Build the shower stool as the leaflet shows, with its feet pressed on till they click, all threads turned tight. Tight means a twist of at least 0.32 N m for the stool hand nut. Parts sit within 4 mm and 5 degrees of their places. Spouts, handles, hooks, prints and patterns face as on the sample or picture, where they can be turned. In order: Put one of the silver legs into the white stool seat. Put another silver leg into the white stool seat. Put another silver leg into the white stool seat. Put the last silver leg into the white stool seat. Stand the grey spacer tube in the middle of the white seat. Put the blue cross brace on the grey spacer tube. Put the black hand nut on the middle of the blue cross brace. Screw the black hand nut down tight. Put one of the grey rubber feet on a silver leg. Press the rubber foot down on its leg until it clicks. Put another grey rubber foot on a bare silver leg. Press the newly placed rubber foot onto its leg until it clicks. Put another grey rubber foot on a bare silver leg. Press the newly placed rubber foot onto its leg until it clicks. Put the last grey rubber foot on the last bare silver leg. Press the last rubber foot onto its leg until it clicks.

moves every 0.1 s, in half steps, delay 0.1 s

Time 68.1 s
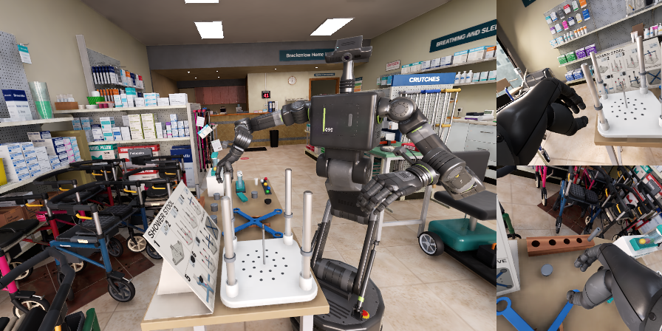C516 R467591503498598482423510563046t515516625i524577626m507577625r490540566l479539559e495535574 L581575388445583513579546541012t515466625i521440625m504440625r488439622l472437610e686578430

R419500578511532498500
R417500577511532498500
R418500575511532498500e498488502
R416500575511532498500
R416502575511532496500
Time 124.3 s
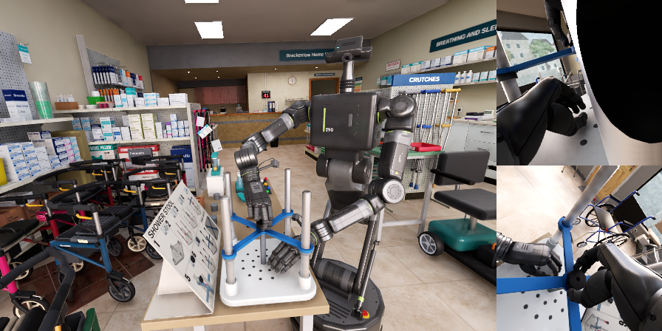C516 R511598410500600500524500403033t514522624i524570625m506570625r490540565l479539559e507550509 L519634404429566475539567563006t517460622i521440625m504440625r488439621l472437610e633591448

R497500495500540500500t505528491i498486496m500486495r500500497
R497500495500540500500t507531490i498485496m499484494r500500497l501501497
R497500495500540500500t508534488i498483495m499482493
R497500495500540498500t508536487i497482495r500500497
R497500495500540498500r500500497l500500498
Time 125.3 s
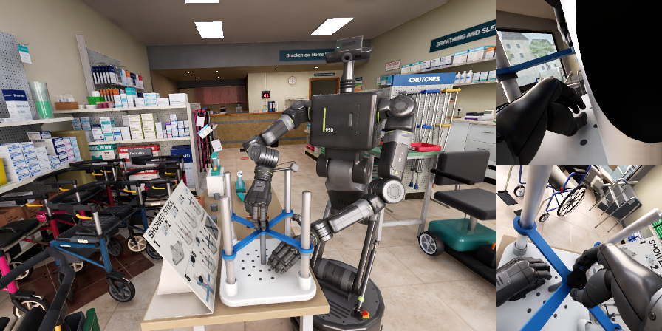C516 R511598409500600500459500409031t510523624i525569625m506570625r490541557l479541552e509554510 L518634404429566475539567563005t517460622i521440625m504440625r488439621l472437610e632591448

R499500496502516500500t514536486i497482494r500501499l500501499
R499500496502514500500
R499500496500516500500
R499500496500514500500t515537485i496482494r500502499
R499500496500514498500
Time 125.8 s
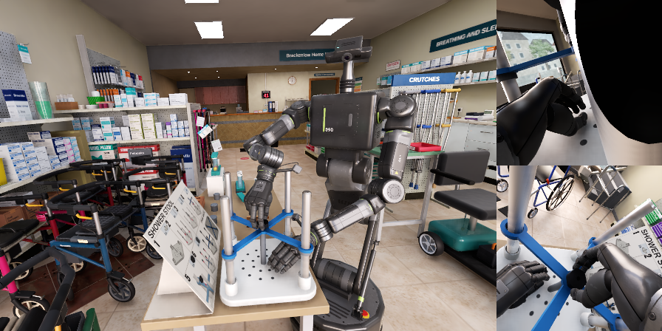C516 R511598410500600500449499414031t510523624i525569625m506570625r490542556l478542551e509554508 L519634404429566475539567563005t517460622i521440625m504440625r488439621l472437610e633591448

R499500496502516498500t516537485m499482492
R499500496502516500500
R499500496500516500500t517537485
R499500496500516500500
R499502496502496500500
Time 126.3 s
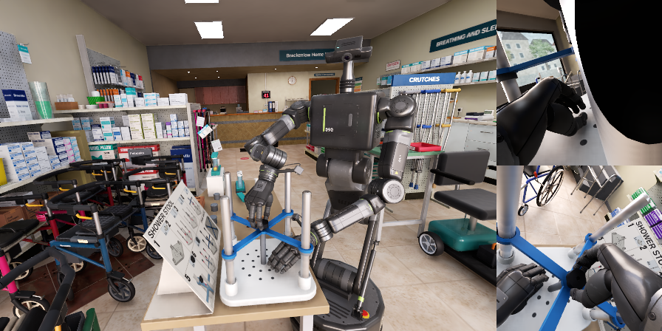C516 R511598410500600500439500421031t511523624i524569625m506570625r490543556l478542551e511555507 L519634404429566475539567563005t517460622i521440625m504440625r488439621l472437610e633591448

hold
R499500496500496500500t518538484i497481494m499483493
hold
R501502496
Rt511526492i497487496m500489496 L510530500
R501500494t503506499i499497499m500497499 L508510502
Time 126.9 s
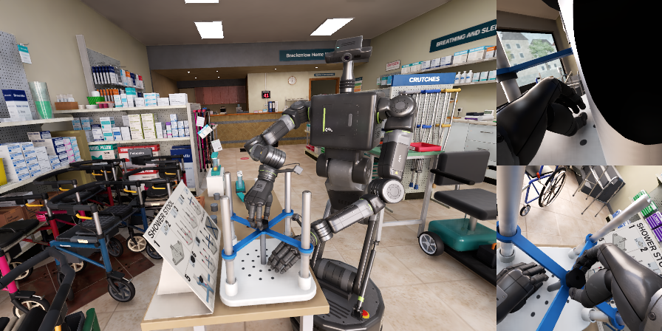C516 R510598410500600500443500418031t513523624i524569625m505569625r490543556l478542551e510554507 L518634404429566475539567563006t517460622i521440625m504440625r488439621l472437610e633591448

Rt500499500i500501500m500501500 L512492502
R501498496t500499500i500502500m500502500 L531482506t488536501
R502496498t501500500i500503500m500503500 L558480507e566520517
Rt502500500i500503500m500503500 L590486508t494522500e597518505
R504496499t503495499i500507500m500507500r500499502l500499501 L611488506498504498500t496513500e617510497
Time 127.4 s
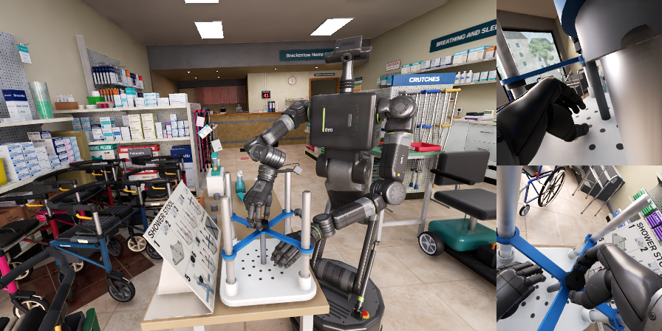C516 R510597409500600500442500418038t511518624i524572625m506571624r490543556l478542551e510554507 L525628405430567475540566564030t509484625i521440625m504440625r488439621l472437610e645595453

R502496500t504490499i500512500m500512500r500497503l501497503 L620480501498510500500t498505501e629500489
R502494500500498500500t504490500i500510501m500510501r500498506l501498505 L609466493497518504500t499499501e624486474
R502488502500490500500t501495500i500505500r500499504 L589448485495528507500t504486501e602482478
R500480502500480500500t500500501r500500503l500500502 L571436481495536507500t507478499e570490506
R499474504500470500500t499503501m501500500r500500502l500500503 L570430477497540504500t507480498e558488507
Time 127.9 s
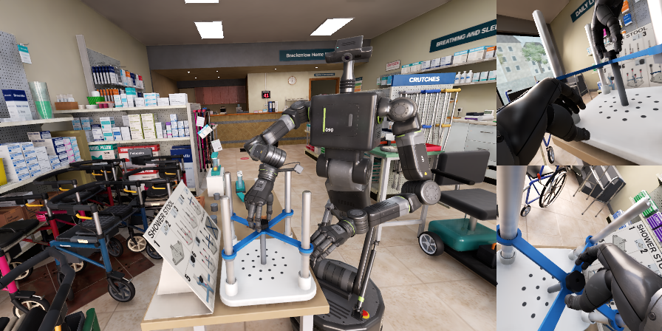C516 R511596409500600500446500416060t516508624i524583625m506583625r490541561l479539555e509553508 L551620403426565484548568555029t509484626i521440625m504440625r488439621l472437610e672593449

R499470504500464500500t500502500r500500502 L574428478500538500500e562474478
R501466504500460500500r500500502l500500503 L580422477505536497500e576452444
R502462509498466498500r500500502 L582422480508532491500
R507456528497482495500r500500502 L576414478507528485500
R508458544495502495500r500500502l501500501 L559410481502524482500
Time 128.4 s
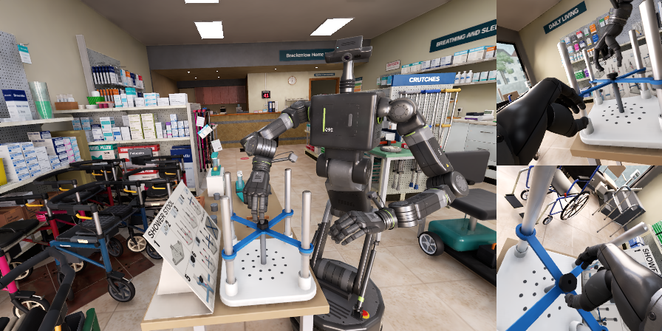C516 R511588410500600500473500404057t515511624i524583625m507583625r490540564l478539559e504549512 L571601398427568510565565539013t515468624i521440625m504440625r488439621l472437610e692579436

R509470549495520495500 L538406481494520478500
R507486546495532495500 L518414483490516480500
R506494544495538495500 L503434484489512484500
R502496541495540497500 L498458489494506491500
R502498541495540497500 L496478497497502495500
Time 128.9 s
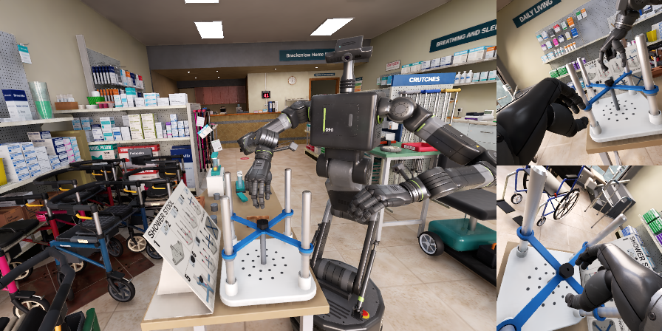C516 R513582421504600494452497412057t515511624i524583625m507583625r490541566l479539560e502552521 L578582393441579515580554525013t515467624i521440625m504440625r488439621l472437610e697561420

R502498543495538497500 L500492502
R499500545495538497500e498510520
R495500546496538497500
R493504546496538499500
R491506547494538499500
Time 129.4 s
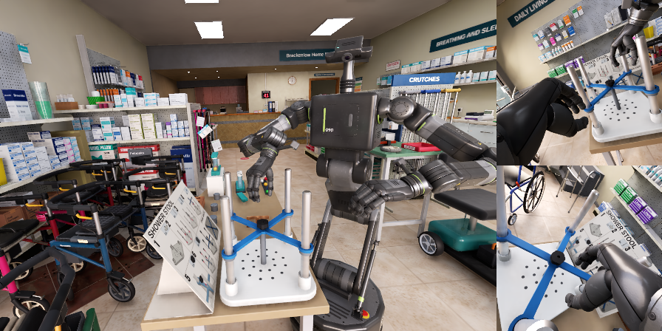C516 R512582431503599488425494434057t515511624i524583625m507583625r490541566l479539560e502555527 L578580393442580515581554525013t515467624i521440625m504440625r488439621l472437610e697560419

R486512548495538497500
R480514551493538496500
R475520552492538498500
R469526555492538498500
R458534559492538498500
